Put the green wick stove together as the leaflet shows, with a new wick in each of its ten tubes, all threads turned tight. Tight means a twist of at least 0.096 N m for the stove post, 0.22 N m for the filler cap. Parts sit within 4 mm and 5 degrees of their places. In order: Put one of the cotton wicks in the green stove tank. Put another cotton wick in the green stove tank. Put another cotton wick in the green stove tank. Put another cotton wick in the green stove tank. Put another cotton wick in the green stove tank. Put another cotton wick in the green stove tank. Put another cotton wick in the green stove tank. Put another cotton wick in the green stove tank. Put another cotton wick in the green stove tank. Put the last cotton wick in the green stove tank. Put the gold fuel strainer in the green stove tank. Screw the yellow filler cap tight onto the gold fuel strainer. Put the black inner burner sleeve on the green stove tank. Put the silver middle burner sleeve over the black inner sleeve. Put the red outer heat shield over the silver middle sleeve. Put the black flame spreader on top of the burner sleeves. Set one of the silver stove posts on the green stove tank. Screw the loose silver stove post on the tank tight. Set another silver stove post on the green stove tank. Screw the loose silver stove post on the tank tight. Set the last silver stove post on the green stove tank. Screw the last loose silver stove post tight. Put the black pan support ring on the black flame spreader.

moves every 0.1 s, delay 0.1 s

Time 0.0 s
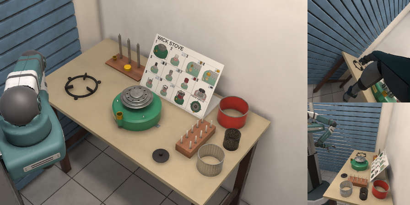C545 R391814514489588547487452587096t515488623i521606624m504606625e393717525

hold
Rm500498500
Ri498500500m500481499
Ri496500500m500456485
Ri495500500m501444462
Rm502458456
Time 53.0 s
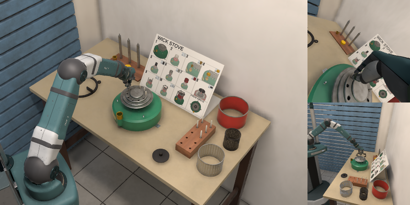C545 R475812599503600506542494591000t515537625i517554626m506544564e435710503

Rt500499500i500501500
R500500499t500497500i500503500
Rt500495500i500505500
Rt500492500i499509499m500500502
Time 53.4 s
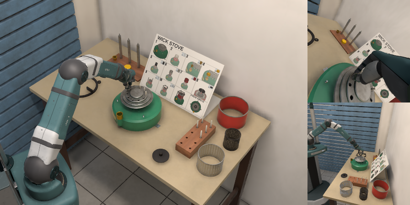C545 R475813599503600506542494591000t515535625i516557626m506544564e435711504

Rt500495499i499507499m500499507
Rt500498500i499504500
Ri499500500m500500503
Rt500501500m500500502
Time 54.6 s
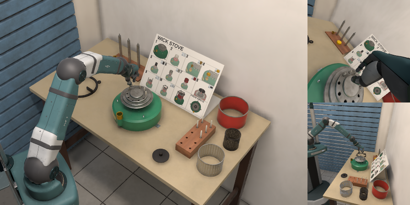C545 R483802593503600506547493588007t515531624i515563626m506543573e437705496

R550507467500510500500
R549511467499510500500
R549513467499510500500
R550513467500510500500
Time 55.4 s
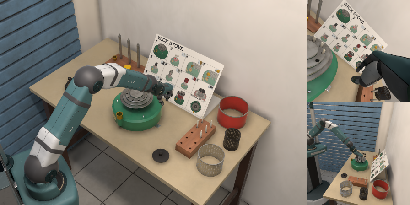C545 R523811567504600504570494571007t515531624i515563625m506543574e454710490

R549514466500509499500m500500501
R549514466500509500500
R549514467500509500500
R547513468500509500500
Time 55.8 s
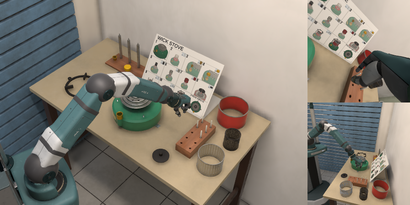C545 R542817553504600504579494561007t515531624i515563625m506543574e464716486

R543512470500508499500
R533509477500506499500
R522506484500504499500
R511503491
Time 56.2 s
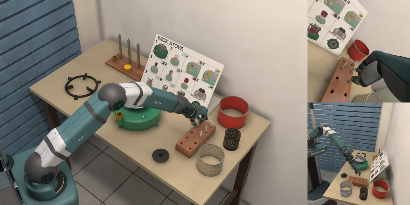C545 R558821543505600503585494553007t515531624i515563625m506543574e471723484

hold
hold
hold
hold
R500505500
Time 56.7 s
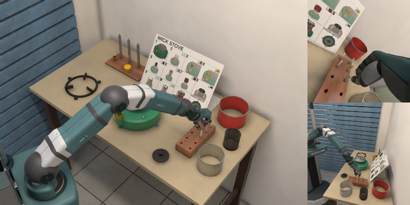C545 R560822542505600503585494552007t515531624i515563625m506543574e471723483

R500511500
R501516500
R501516500
R500514500
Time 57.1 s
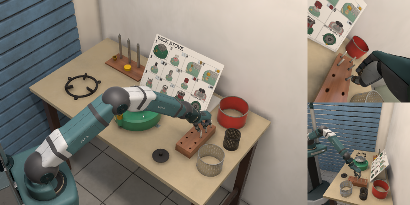C545 R560828541505600503585494552007t515531624i515563625m506543574e473726484

R500510500
R500506500
hold
hold
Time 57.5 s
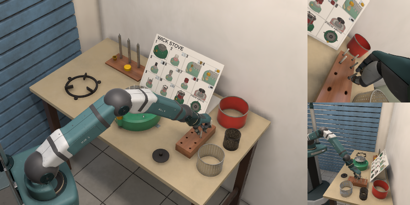C545 R560830542505600503585494552007t515531624i515563625m506543574e473728485

Rt500505500i501495500
hold
Rt500505500i501495500
Rt500505500i500495500
Rt500504500i500495500
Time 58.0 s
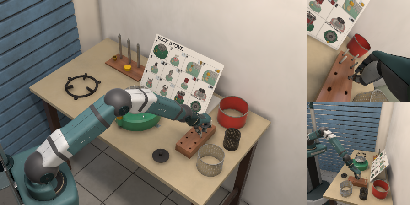C545 R560830542505600503585494552000t515536624i516558626m506543574e473728485

Rt500505500i500494500
Rt500502499i500496499
Rt500506497i501493497m500500497
R500499500t501507497i502492496
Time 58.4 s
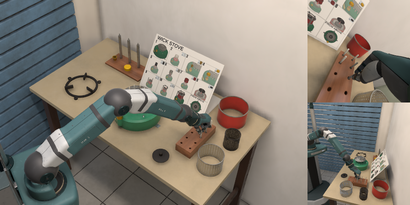C545 R560830542506600503585494552000t515537625i516555626m506543574e473728485

R500491500t501510497i501496498m500500497
R500481500m500500497
R500471500t501508498m500500497
R498466501i501493497m500500497
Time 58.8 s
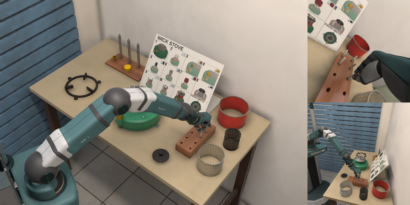C545 R560823542506600503585493552000t515538624i516556626m506543570e472724483

R488467507500498500500
R477470514500496500500t501506498m500500497
R466473522500494500500
R459476526500493501500
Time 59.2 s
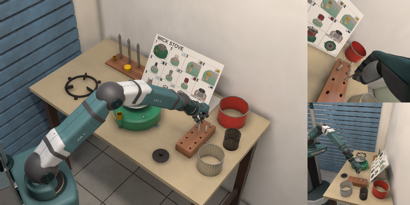C545 R554812545506600504583493555000t515538624i516555625m506543567e464715483

R454479529499492501500m500501498
R453480531500491501500
R452482531500491500500
R451483531500491500500
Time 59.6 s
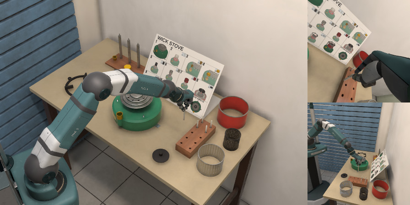C545 R533802559505600504575493566000t515538624i516555625m506544565e454706485

R451483531500490501500
R451483532500490501500
R451484532500490501500
R451485532500490500500
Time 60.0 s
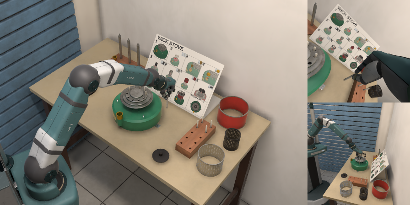C545 R516796570505600505567494574000t515538624i516555625m506544565e445701487

R452487531500490500500
R455490529500491501500
R464496523500493501500
R475502516500495501500
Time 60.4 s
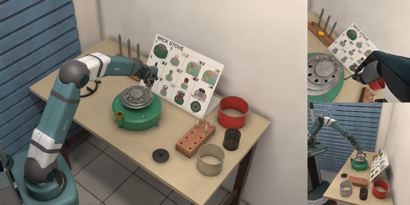C545 R498792581504600505556494583000t515538624i516555625m506544565e438700489

R487509508
R495512503
R498510501
hold
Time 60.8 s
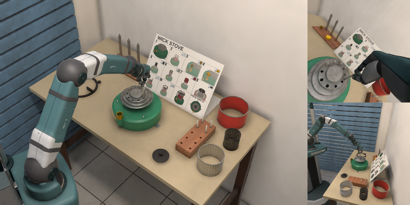C545 R493795584503600505554494584000t515538624i516555625m506544565e438701491

hold
hold
hold
R501503498
R501506497
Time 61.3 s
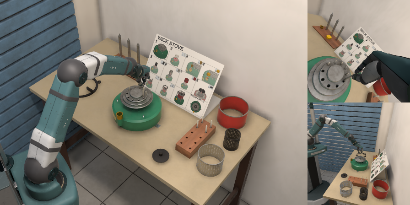C545 R493796584503600505554494584000t515538624i516555625m506544565e438701491

R501509498t502507498i501494498m500500499
R500511499
R500516500
R500521501
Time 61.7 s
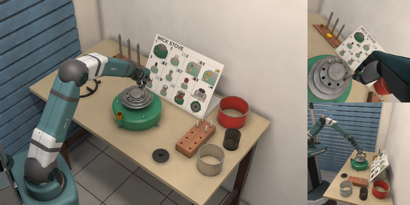C545 R493801584503600505554494584000t516538624i517555625m506544564e439702492

R500526501
R500526501
R499523501
R500517501t501505498i500495498
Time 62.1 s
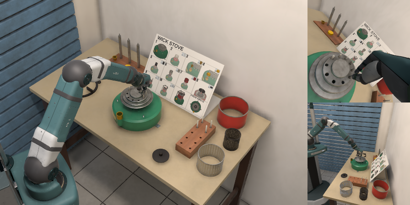C545 R493811584503600505554494584000t516538624i517555625m506544564e441707496

R500509500t500502500i500498500
R500503500t500499500i500501500
Rt500497500i500503500
Rt500495500i500505500
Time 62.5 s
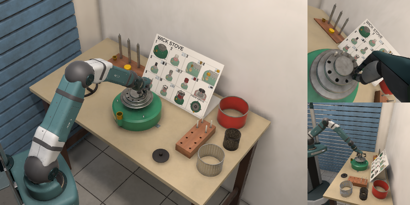C545 R493813584503600505554494584000t515536624i516557626m506544564e442708497

Rt500493500i499507500m500500502
Rt500495500i499505500m500499507
Rt500498500i499502500
R500499500m500500503
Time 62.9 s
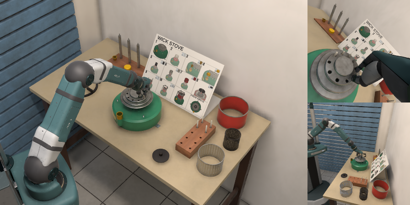C545 R493813585503600505554494584007t515531624i515563626m507544568e442708497

R500492500m500500502
R501485499m500500502
R503483498
R508488496500501500500m500500502
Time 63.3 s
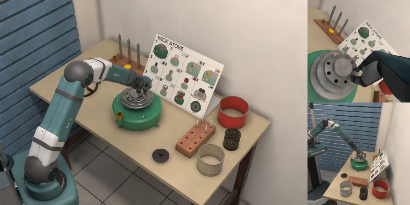C545 R493810584503600505554494584007t515531624i515563626m507543571e441706496

R520496492500504500500m500500502
R533502487501506500500m500500502
R544507482500508500500
R549510480500509500500
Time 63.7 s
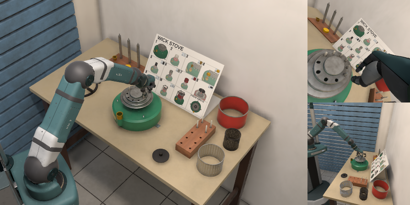C545 R502808580504600505559494581007t515531624i515563626m507543574e445707494

R552511479500509500500
R552512478500509499500
R553513477500509499500
R553513477500509499500
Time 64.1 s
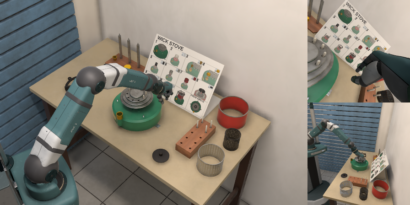C545 R523813572504600504569494572007t515531624i515563626m507543574e455714493

R553513478500508500500
R552512478500508499500
R549512479500507499500
R545511480500507499500
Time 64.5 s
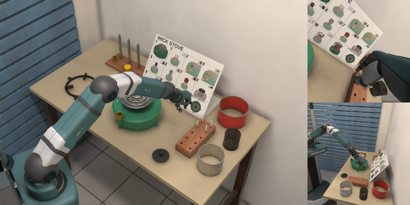C545 R544818563504600504577494564007t515531624i515563626m507543574e465723491

R534509485500505500500
R523505490500503499500
R511502495
R505500497501501499500
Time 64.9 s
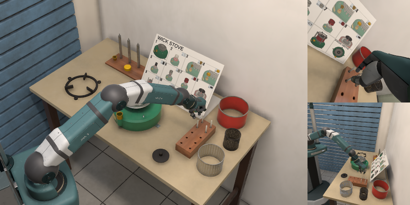C545 R557822558505600503580494559007t515531624i515563626m507543574e470730490

hold
R500500499500500500500
hold
hold
hold
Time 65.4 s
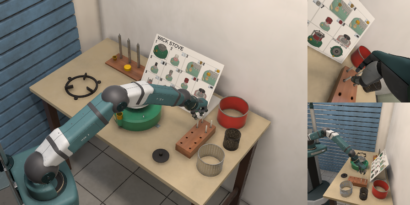C545 R557822558505600503581494559007t515531624i515563626m507543574e470729490

R500506500
R500512500
R500516501
R500516501
R499514500
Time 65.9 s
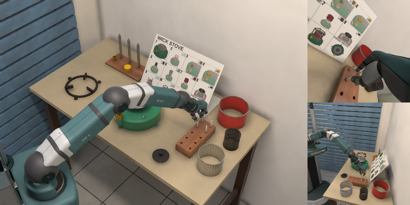C545 R557827558505600503581494559007t515531624i515563626m507543574e472733491

R500511499
R500506500
R500502500
hold
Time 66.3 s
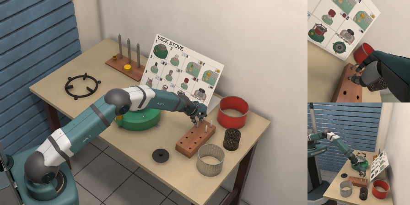C545 R557830558505600504581494559007t515531624i515563626m507543574e472734492

Rt500505500i501494500
hold
Rt500505500i501493500
Rt500505500i501493500
